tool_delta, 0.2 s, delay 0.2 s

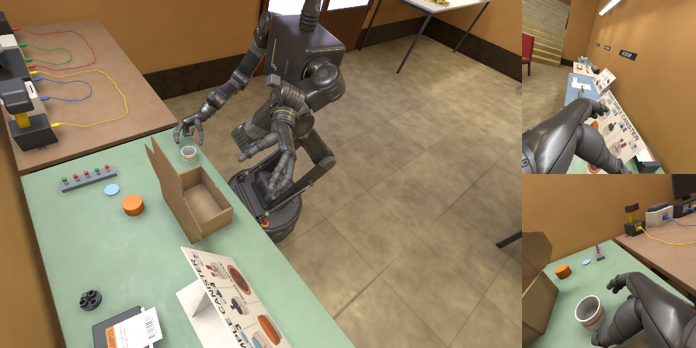R -190 797 826, 4 59 -81, -100 0 -5, 81, tips 15 -1 125, 24 94 126, 6 95 125, -10 40 66, -21 39 59. L 56 464 403, -64 51 -57, -61 12 79, 96, tips 15 12 123, 21 -106 124, 4 -106 125, -13 -107 122, -28 -104 102. Base. Camera 1648, 11 76 65, 99 -14 0

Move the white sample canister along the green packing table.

R501499533500500500501t500499500i500500500m500500500r500500501l499500500 L500500500
